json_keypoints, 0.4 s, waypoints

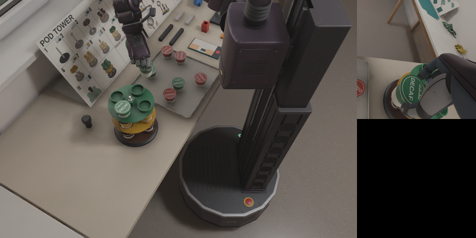R 369 -21 219, 0 1 -100, -34 94 1, 25, tips 13 13 104, 12 64 105, 5 38 53, -8 34 48, -18 34 43. Base. Camera 261 708 999, 0 -55 -83, -100 0 0
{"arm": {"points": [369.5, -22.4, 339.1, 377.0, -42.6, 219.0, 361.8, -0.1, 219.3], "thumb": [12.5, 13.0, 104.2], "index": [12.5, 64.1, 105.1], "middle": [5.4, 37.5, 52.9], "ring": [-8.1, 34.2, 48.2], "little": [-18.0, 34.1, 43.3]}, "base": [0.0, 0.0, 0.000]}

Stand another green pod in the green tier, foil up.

{"arm": {"points": [398.7, 35.8, 352.6, 403.5, 23.8, 232.4, 392.2, 51.2, 232.9], "thumb": [13.4, 23.6, 102.7], "index": [13.5, 53.6, 103.7], "middle": [5.4, 37.6, 52.8], "ring": [-8.1, 34.3, 48.1], "little": [-18.0, 35.1, 42.3]}, "base": [-0.1, 0.0, 0.000]}
